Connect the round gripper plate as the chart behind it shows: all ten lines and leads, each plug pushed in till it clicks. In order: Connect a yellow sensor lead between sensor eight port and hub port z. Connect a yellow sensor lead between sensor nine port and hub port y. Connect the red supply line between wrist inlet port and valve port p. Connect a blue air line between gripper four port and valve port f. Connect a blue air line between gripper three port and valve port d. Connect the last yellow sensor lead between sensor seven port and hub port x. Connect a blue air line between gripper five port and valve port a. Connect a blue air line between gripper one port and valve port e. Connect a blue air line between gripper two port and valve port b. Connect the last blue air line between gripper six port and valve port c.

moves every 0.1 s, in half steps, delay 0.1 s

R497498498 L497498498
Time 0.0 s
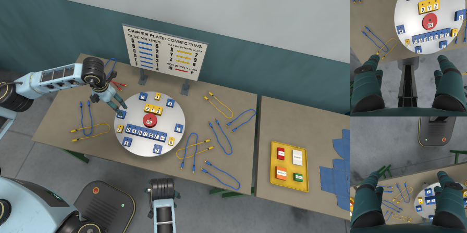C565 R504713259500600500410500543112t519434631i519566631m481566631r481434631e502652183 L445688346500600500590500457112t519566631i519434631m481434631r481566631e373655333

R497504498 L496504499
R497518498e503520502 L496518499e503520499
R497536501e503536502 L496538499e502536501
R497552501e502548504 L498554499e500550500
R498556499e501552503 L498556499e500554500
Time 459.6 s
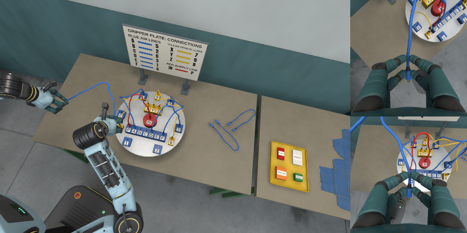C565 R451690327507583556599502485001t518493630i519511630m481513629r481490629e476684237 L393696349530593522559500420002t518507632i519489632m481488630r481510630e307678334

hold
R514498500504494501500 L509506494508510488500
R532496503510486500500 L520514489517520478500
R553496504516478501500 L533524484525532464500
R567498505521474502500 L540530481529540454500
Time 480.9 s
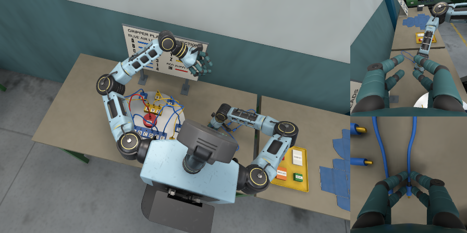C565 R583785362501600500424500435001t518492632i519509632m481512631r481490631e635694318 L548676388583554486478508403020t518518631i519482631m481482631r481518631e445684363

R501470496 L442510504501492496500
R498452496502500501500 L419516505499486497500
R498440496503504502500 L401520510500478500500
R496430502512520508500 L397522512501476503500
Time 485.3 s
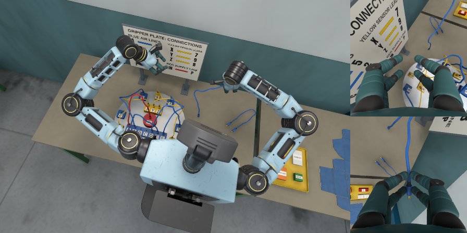C565 R579693380520590538482466592000t518492632i519509631m481512631r481490631e630662319 L499688400559576526530509405022t518519631i519481631m481480631r481519631e417683340

hold
hold
hold
hold
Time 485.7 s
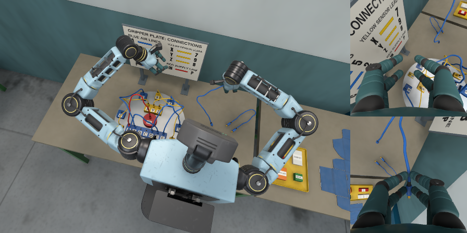C565 R579693380520590538482466592000t518492632i519509631m481512631r481490631e630662319 L499688400559576526530509405022t518519631i519481631m481480631r481519631e417683340

hold
hold
hold
hold
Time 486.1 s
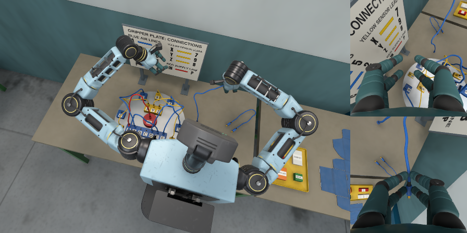C565 R579693380520590538482466592000t518493632i519509631m481512631r481490631e630662319 L499688400559576526530509405022t518519631i519481631m481480631r481519631e417683340

hold
hold
hold
Rm500467479
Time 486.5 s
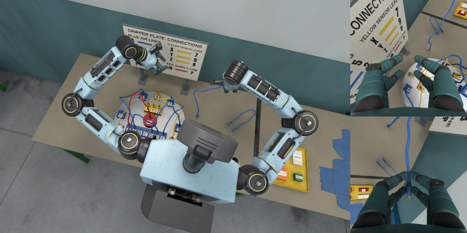C565 R579693380520590538482466592000t518493632i519509632m481512631r481490631e630662319 L499688400559576526530509405022t518519631i519481631m481480631r481519631e417683340

hold
hold
hold
hold
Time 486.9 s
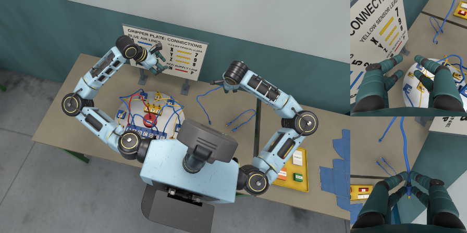C565 R579693380520590538482466592000t518493632i519509632m481512631r481490631e630662319 L499688400559576526530509405022t518519631i519481631m481480631r481519631e417683340

hold
hold
hold
hold
